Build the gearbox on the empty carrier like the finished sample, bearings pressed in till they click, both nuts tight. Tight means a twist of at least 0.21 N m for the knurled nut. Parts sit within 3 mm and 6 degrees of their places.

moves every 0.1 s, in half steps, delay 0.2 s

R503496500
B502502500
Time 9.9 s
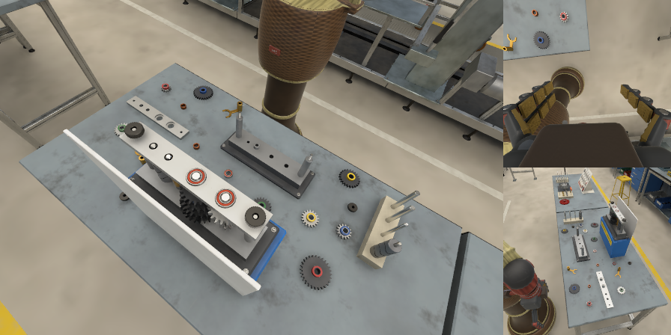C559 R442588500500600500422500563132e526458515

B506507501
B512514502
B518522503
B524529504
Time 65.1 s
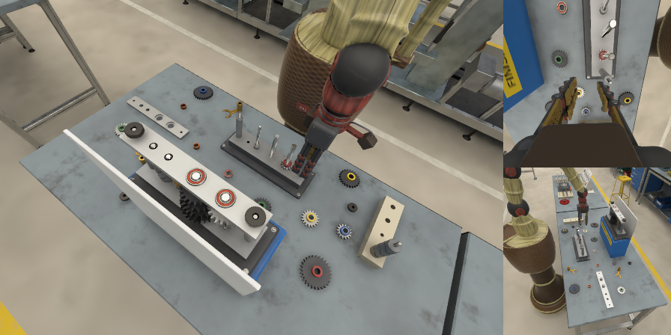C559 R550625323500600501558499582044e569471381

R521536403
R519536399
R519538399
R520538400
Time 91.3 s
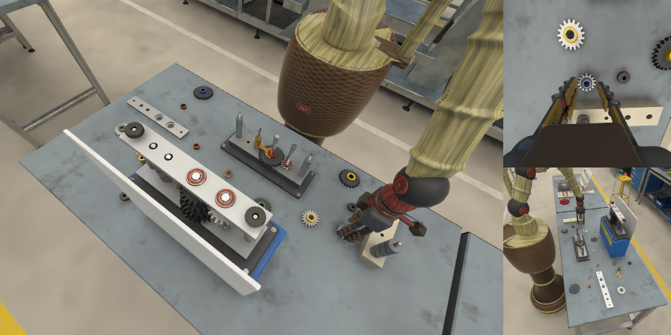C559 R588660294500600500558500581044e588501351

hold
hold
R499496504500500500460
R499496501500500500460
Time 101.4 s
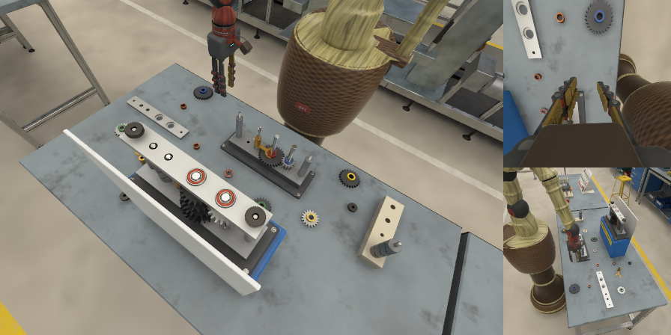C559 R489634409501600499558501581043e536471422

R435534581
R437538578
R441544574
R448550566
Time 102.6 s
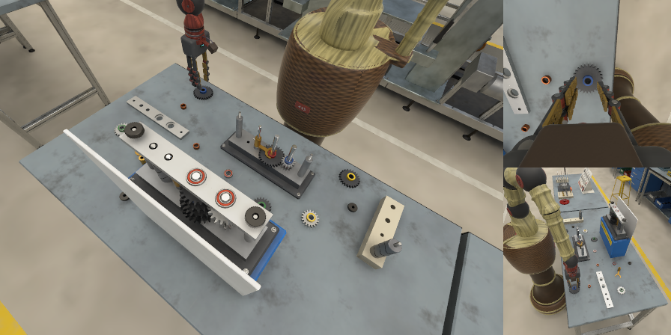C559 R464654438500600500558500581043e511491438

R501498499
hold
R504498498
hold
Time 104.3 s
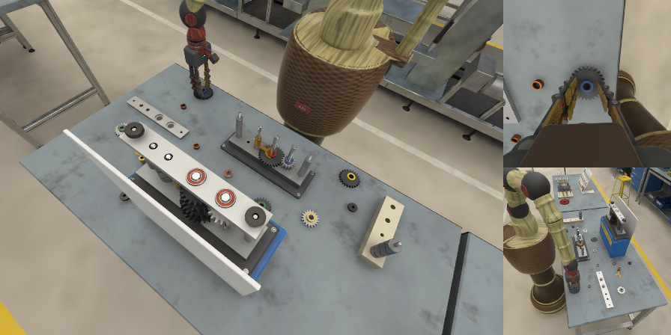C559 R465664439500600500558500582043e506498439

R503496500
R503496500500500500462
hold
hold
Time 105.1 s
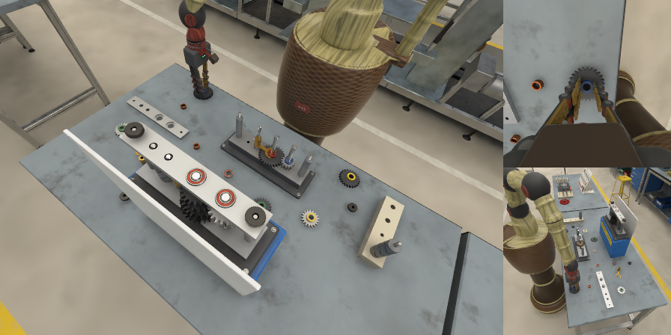C559 R465664439500600500558500582026e506498439

hold
hold
R503496500
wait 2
R506470497
R510444492
R526424475
R549422455
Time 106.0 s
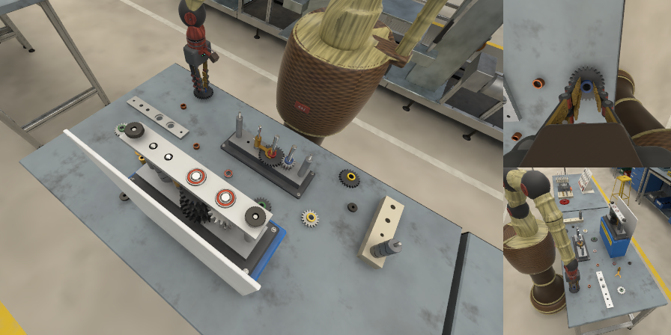C559 R465661438500600500558500582026e507497438

R562430440
R566442433
R570454428
R569458427
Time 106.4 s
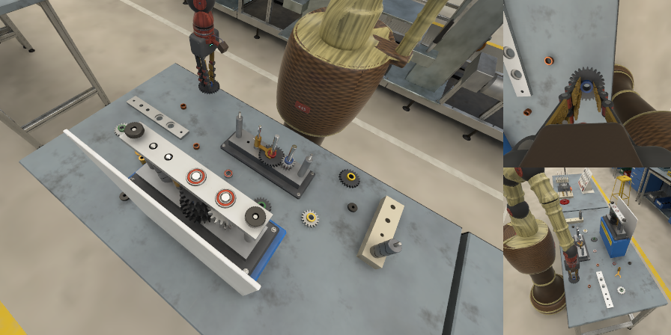C559 R475646428499600500558500582026e519484433

R571460427
R573460426
R574460427
R573460426
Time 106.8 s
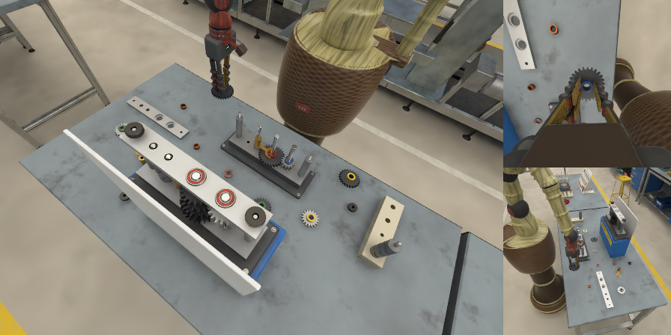C559 R489638413500600501558500582026e531475425

R573460426
R571462424
R573462426
R573462426
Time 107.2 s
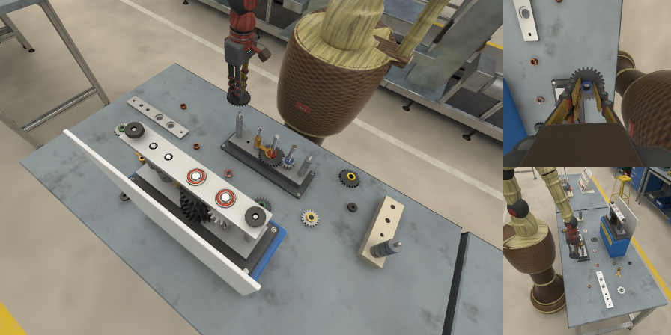C559 R505631397499600501558500582026e544468418

R573460426
R570462426
R570466428
R565472432
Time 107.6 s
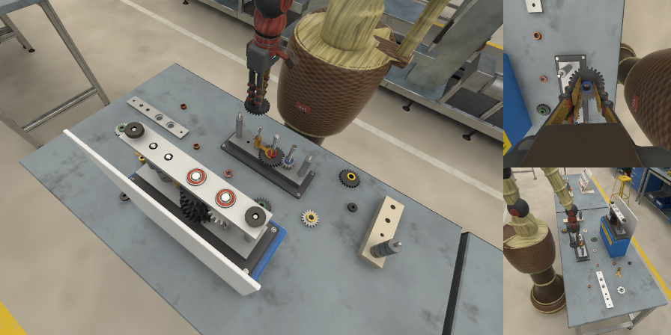C559 R520623381499600501558500582026e557463413

R552484445
R536496463
R518500484
hold
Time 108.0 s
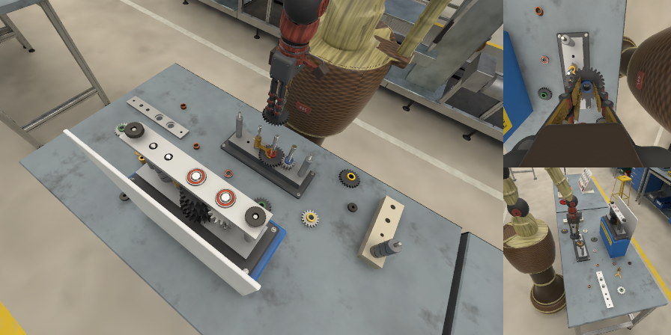C559 R533620368499600501557500582026e565460411

hold
hold
hold
R500496500
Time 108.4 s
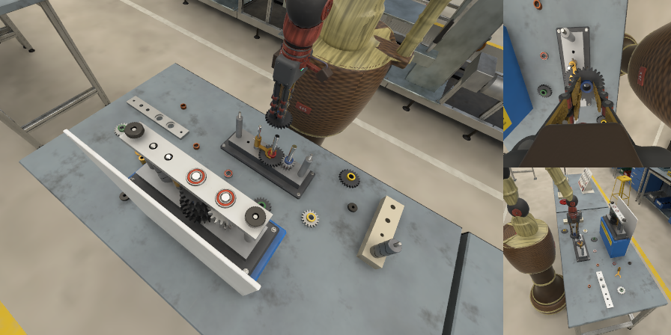C559 R534620367500600500558500582026e566461409

hold
R497498503
hold
hold
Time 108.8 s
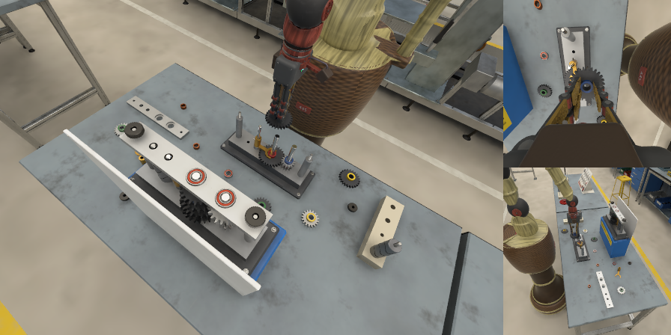C559 R534620366500600500558500582026e566461409

hold
hold
R499498477
R498500455500498500500
R497502444500496500500
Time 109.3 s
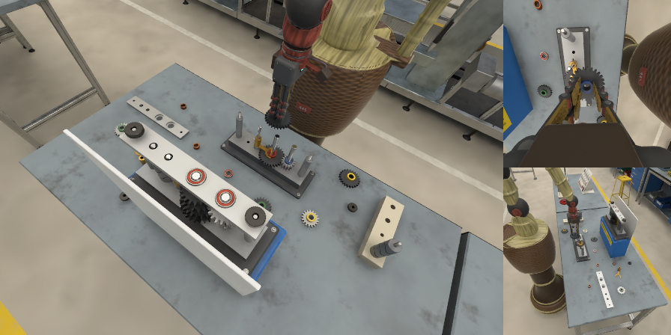C559 R534620367500600500558500582026e565461409

R496504448
R497508468
R499510489
R501510501
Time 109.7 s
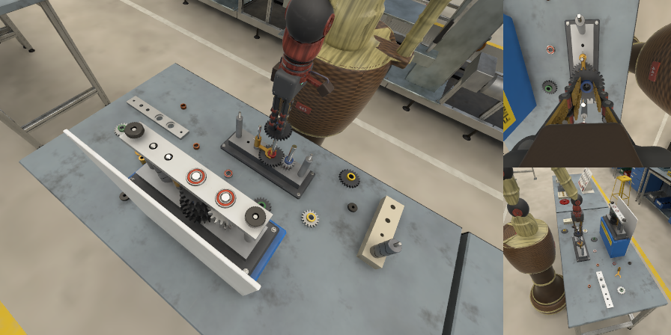C559 R533622356500600501556499583026e563464402

R500508503
R500508503
R499508501
hold
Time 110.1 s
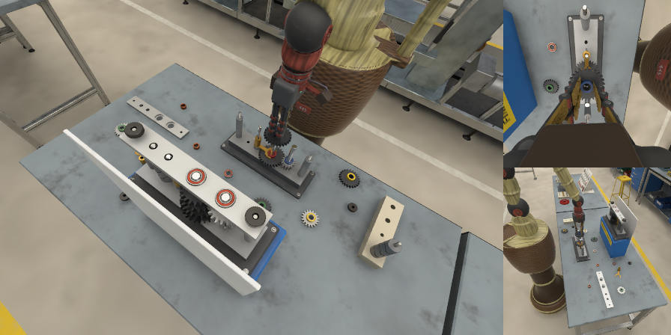C559 R533625354500600500556500583026e562466399

R499498504
hold
hold
R500494503
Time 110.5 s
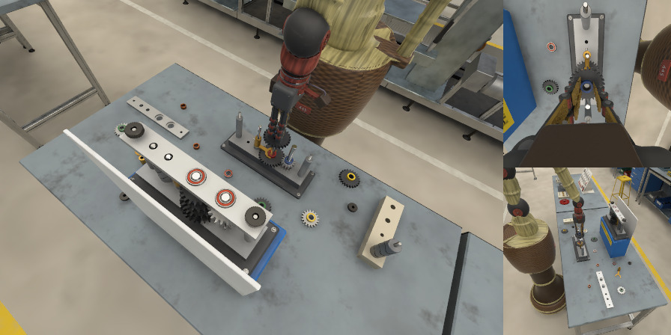C559 R533627354500600500556500583026e561467398

hold
R500494503
hold
hold
R499522504
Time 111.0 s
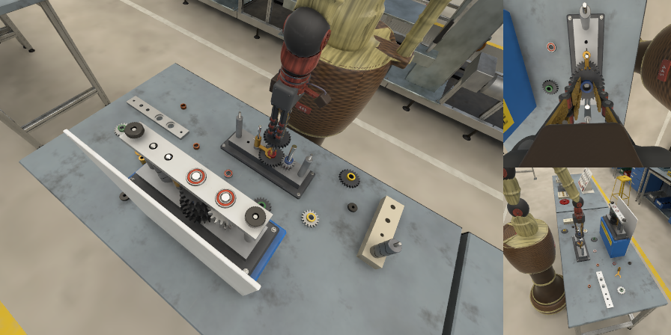C559 R533627354500600500556500583026e561467398

R499548504
R500566506
R500566503
R500552503
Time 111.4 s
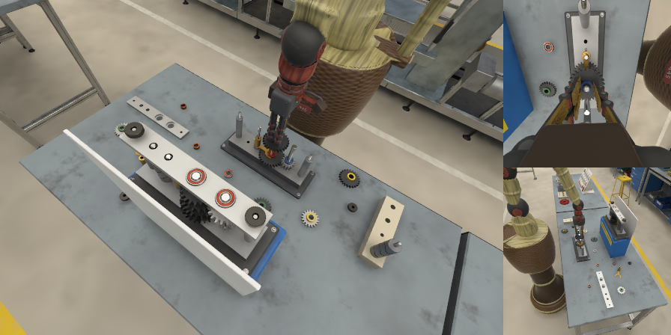C559 R533634354500600500556500583026e559470394

R502534504
R500520506
R502516507
R500508503
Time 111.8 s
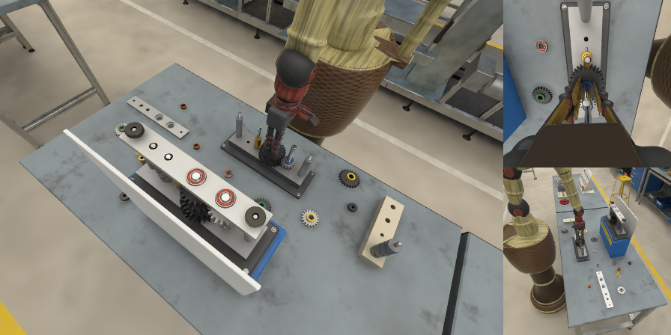C559 R533645354500600500556500583026e554478387

R500500503
hold
hold
R500496503500498500515
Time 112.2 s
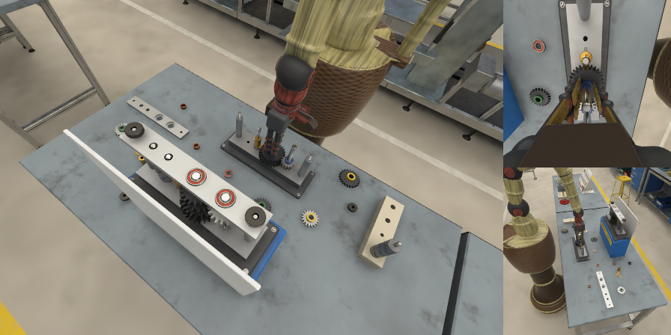C559 R533647354500600500556500583026e553480385

R500498503500498500511
R500496503500500500500
hold
hold
hold
